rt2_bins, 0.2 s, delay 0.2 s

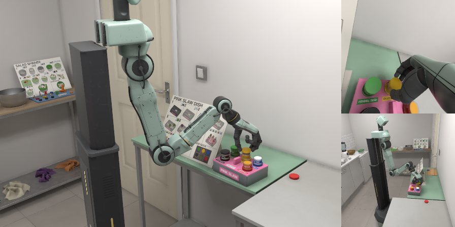R 568 -80 122, 0 0 -100, 95 -30 0, 39, tips 20 27 148, 31 85 149, 8 84 150, -14 50 71. Base. Camera -447 -1449 891, 39 86 -33, 90 -43 -4

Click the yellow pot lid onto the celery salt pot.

0 128 128 124 128 128 128 202 128 128 128 128 128 128 128 128 128 128 128 128 128 128 128
